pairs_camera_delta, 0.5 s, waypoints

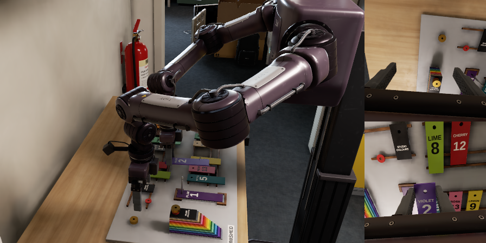R -43 131 1310, 3 90 44, 13 -44 89, 39. L -112 198 1042, -3 86 50, 12 -50 86, 110. Base. Camera 1632, 3 -86 -50

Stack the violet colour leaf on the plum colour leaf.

R: position x=+41 y=+39 z=-57 rotation rx=-2.1 ry=+0.5 rz=-1.7 grip=-6 | L: position x=+0 y=+0 z=+0 | base forward=+0 left=+0 turn_left=+0.0
